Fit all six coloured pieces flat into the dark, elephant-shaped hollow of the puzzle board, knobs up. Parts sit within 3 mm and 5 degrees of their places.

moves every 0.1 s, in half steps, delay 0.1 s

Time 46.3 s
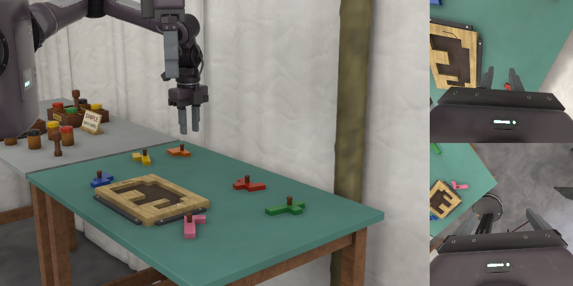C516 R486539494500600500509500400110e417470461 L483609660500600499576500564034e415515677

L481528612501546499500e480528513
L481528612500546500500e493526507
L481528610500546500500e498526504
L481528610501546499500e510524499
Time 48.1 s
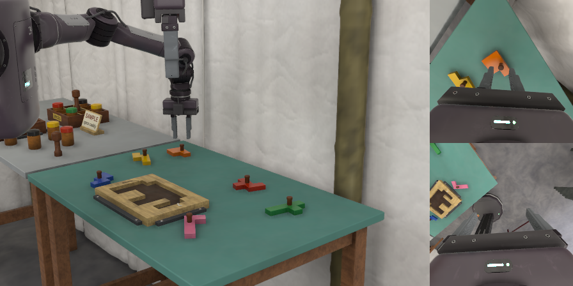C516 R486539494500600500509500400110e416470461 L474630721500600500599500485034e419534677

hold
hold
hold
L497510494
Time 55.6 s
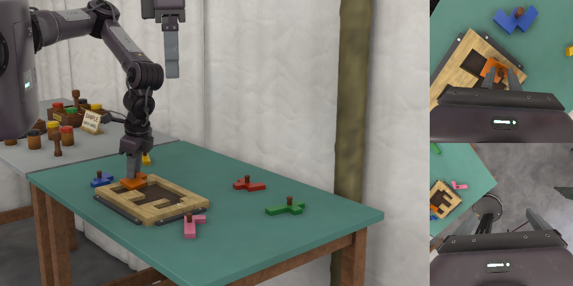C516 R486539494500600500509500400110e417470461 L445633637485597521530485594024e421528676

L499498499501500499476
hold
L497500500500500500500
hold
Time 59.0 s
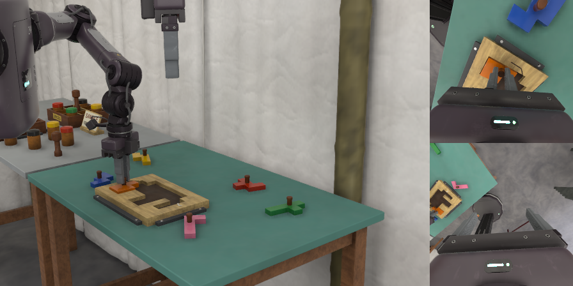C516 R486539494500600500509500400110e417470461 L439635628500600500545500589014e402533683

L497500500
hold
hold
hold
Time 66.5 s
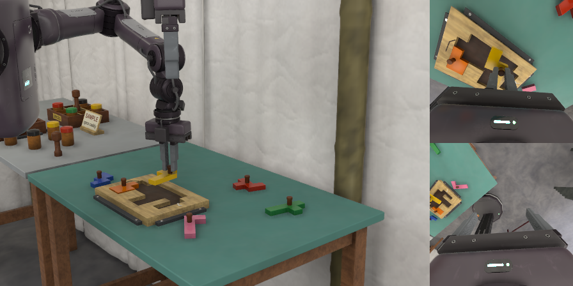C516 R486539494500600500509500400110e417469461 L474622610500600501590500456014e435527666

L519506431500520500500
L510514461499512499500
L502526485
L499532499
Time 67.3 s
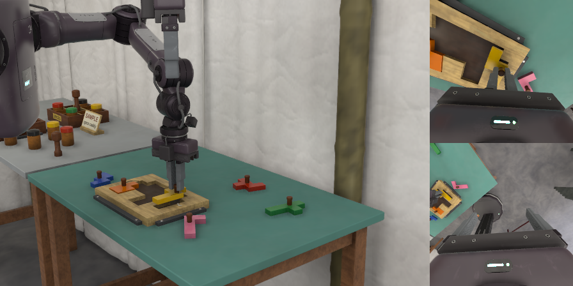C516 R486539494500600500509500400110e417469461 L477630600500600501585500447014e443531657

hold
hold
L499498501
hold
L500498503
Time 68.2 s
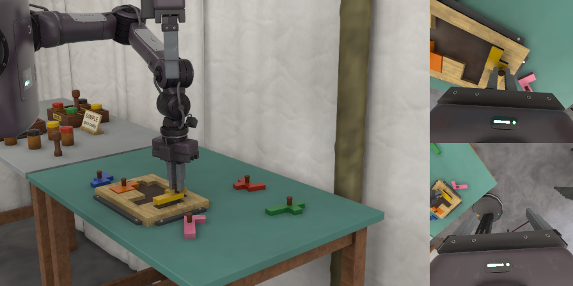C516 R486539494500600500509500400110e417469461 L477630600500600501585500447014e443531657

hold
L499500501
L499504501
L499508501
L500510500
L497512500
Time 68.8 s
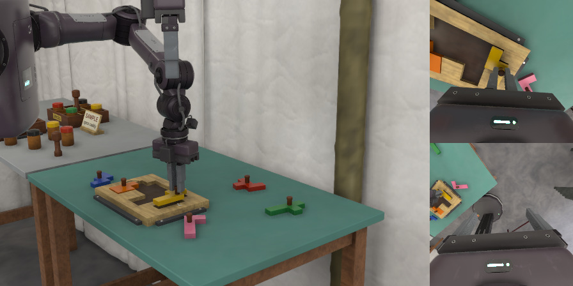C516 R486539494500600500509500400110e417469461 L478631600500600501585500447014e443532657

L497514500e506504492
L497512500e506502492
L497508500500502500520
hold
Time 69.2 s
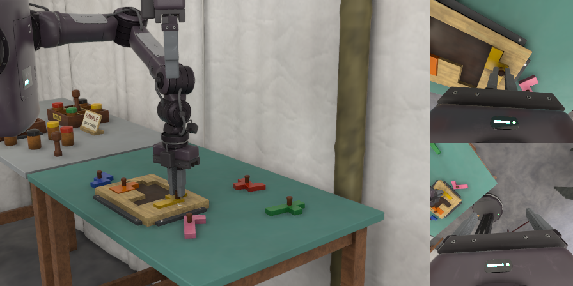C516 R486539494500600500509500400110e417469460 L478635600500600501584500446014e444533656

L499500501
hold
hold
hold
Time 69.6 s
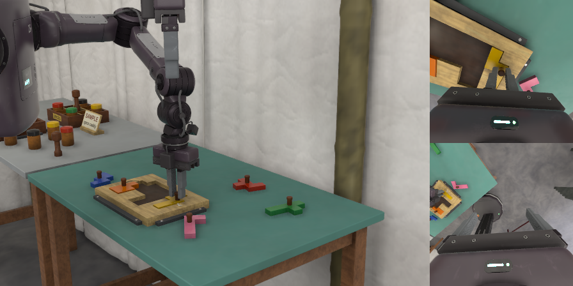C516 R486539494500600500509500400110e417469460 L478635600500600501584500446031e444533656

hold
hold
L499490501
L499480501
L499466499
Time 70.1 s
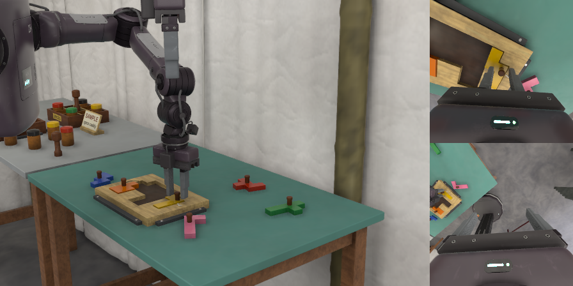C516 R486539494500600500509500400110e417469460 L478635600500600501584501446034e444533656

L499456493500504500500
L505464476500510500500
L512480454500520500500
L519492426500532500500
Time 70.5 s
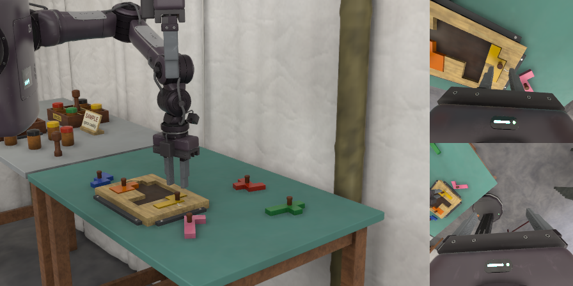C516 R485539494500600500509500400110e417469460 L479627596500600501581500441034e446529653

L527498408500538500500e549494414
L525500406500538500500
L522502420499534499500
L514508450499524499500
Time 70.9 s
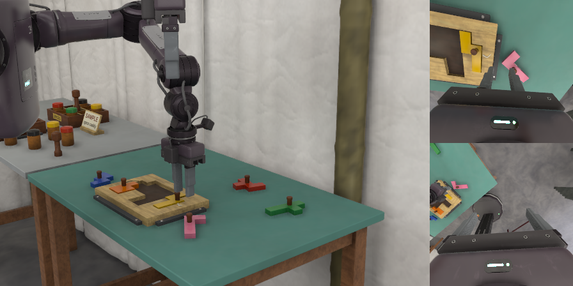C516 R486539494500600500509500400110e416470461 L485626577500600501562501421034e455529636

L504514478500512500500
L499514493
L499508499
L499504501
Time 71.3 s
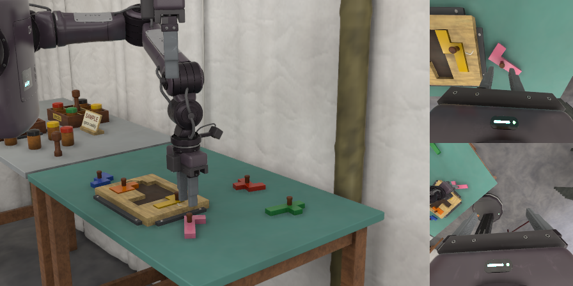C516 R486539494500600500509500400110e416469461 L486629572500600501555501417034e456530632

hold
hold
hold
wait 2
L499510501
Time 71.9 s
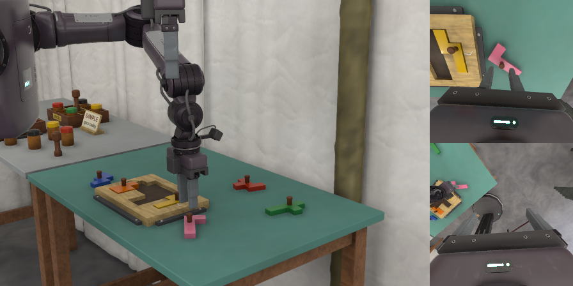C516 R486539494500600500509500400110e416470461 L486630572500600501555501417034e456530632

L499522501
L499530501
L499532501500500500490
L499526501
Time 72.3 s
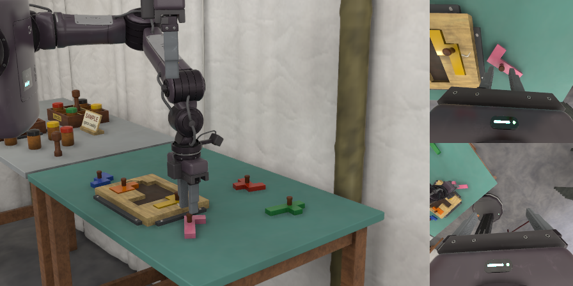C516 R486539494500600500509500400110e416470461 L486635572500600501555501417034e456534631

L499516501
L496508501
hold
hold
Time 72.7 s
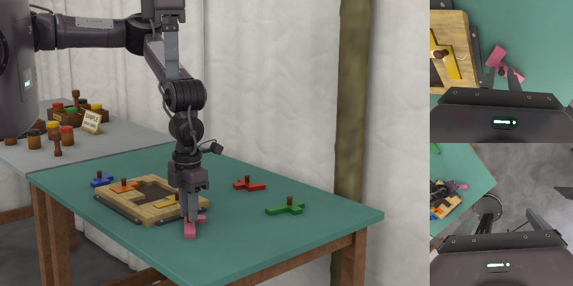C516 R486539494500600500509500400110e416470461 L486638572500600501555501417023e457535630

L499498501500500500476
hold
hold
hold
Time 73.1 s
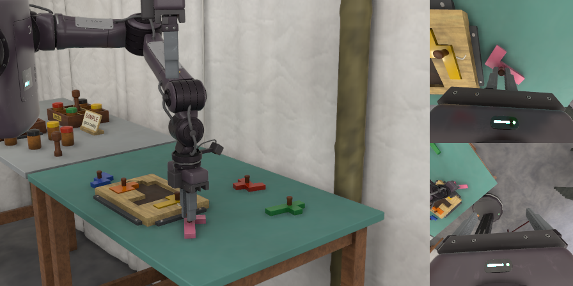C516 R486539494500600500509500400110e416470461 L486638572500600501555501417014e457535630

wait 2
L499492501
L499480501
L497458503
L496442504500498500500
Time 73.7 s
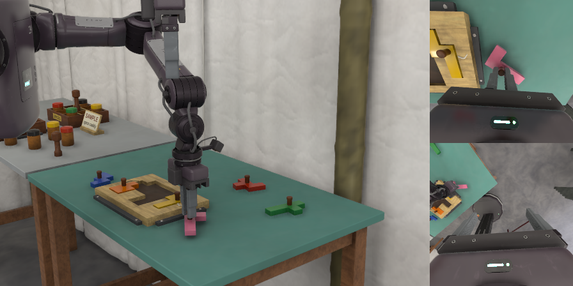C516 R486539494500600500509500400110e416470461 L486635572500600501555501417014e456534631

L494438505500490500500e497464511
L490446509500480500500e495460510
L481466520500462500500e492470518
L473486530500444500500e489492529
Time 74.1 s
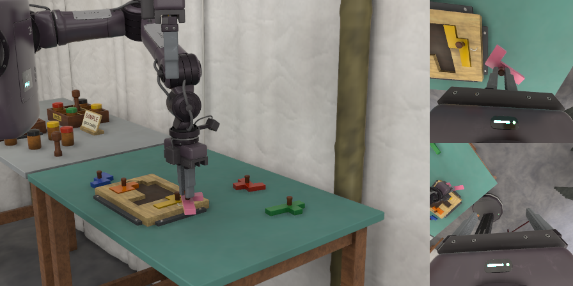C516 R486539494500600500509500400110e416470461 L484623574500600501568501427014e455525635

L467496535500430500500e486494538
L463500539499424501500e483494537
L464498541500420500500e480502546
L463498539500420500500e478514544
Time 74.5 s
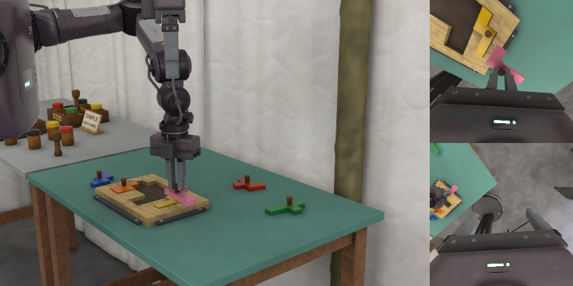C516 R486539494500600500509500400110e416470461 L477623582500600500597500475014e451525645

L463500539500420500500e475518547
L463500539500420500500e474514543
L463500539500420500500e474496537
L464498541500420500500e473492536
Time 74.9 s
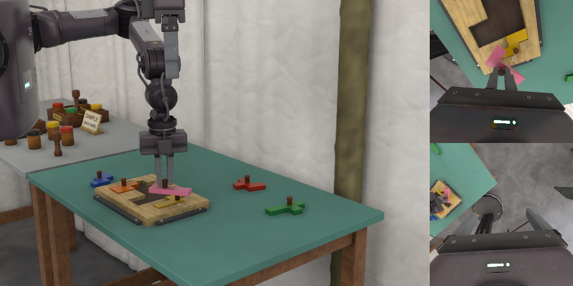C516 R486539494500600500509500400110e416470461 L469623591500600500594500535014e445526654

L463498539499420501500e469500540
L464500538499420501500e466508542
L467500535500426500500e467510538
L472500531500438500500e472506529
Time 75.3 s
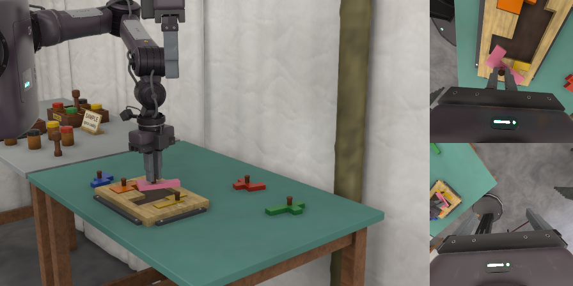C516 R486539494500600500509500400110e416470461 L463623598500600499563501577014e439527661

L479506522500456500500e481512518
L487516512501474501500e491514511
L494526505501488501500e501514501
L499532501500496500500e506514495
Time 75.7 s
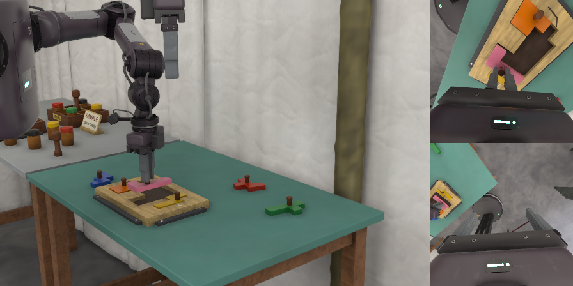C516 R486539494500600500509500400110e416470461 L459625602500600499538501592014e434529666

L499526499
L497516500
hold
hold
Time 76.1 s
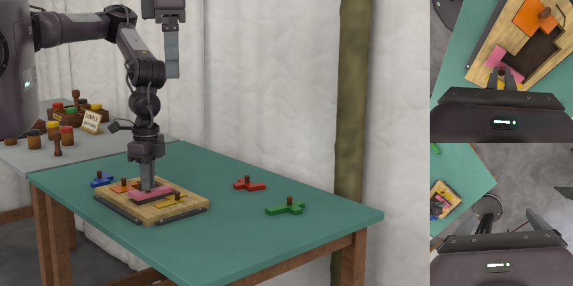C516 R486539494500600500509500400110e416470461 L459630602499600499538501593014e435532666

hold
hold
L500502500
L501504499
L500508500
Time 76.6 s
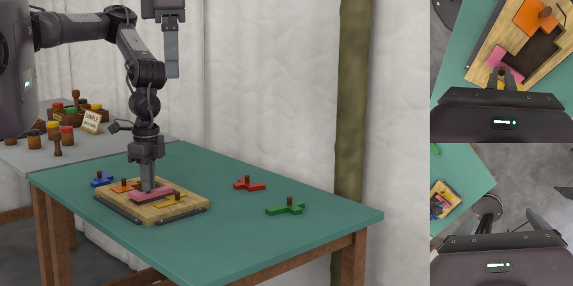C516 R486539494500600500509500400110e417470461 L460631602500600499538501593014e435532665

L499510501
L497512500
L497514500
L497512500
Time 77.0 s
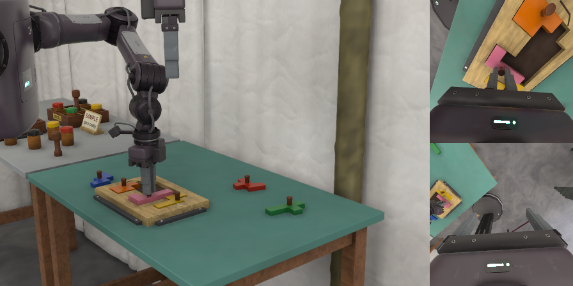C516 R486539494500600500509500400110e416470461 L459634602499600499538501593014e436534665

L499508499500498500520
hold
L499500501
hold
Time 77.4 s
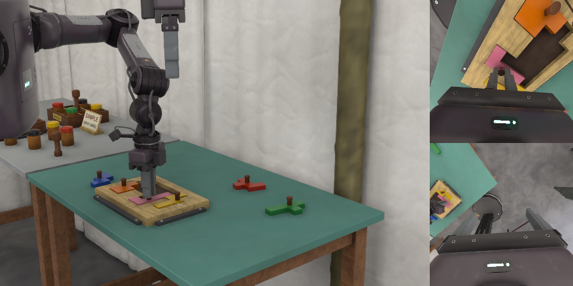C516 R486539494500600500509500400110e416470461 L460635602499600499537501593020e436534665

hold
hold
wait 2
L497490500
L499478501
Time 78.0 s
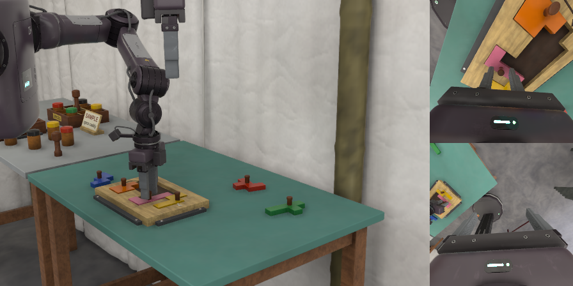C516 R486539494500600500509500400110e416470461 L460635602499600499537501593034e436534665

L499460501
L499446501
L497454500
L497472500
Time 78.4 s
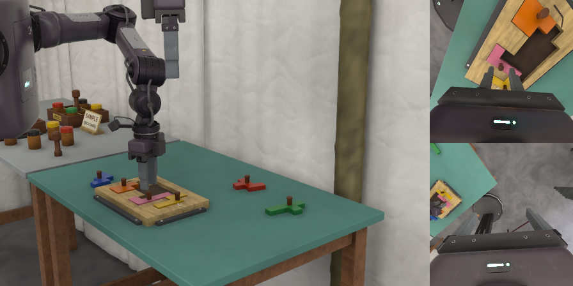C516 R486539494500600500509500400110e416470461 L460626603500600499537501593034e434530666

hold
hold
L497498500
L497498500
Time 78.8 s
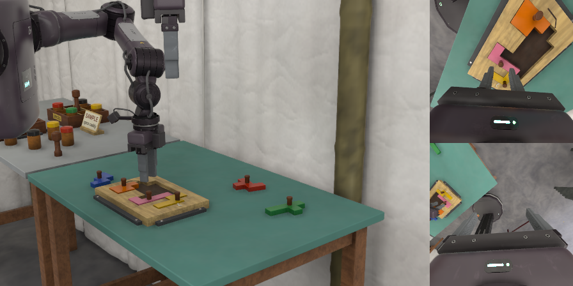C516 R486539494500600500509500400110e417470461 L460624603499600499537501593034e434529667

hold
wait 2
L499500499
hold
hold
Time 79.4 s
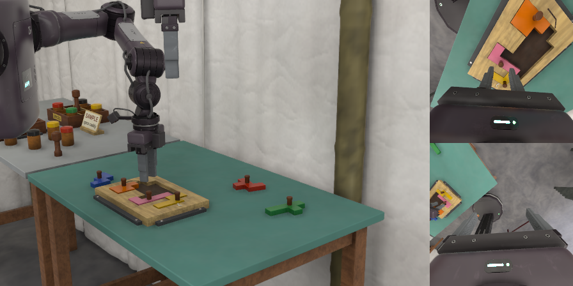C516 R486539494500600500509500400110e416470461 L460624602499600499537501593034e434529666

hold
B502497500
B506488500
B512476501
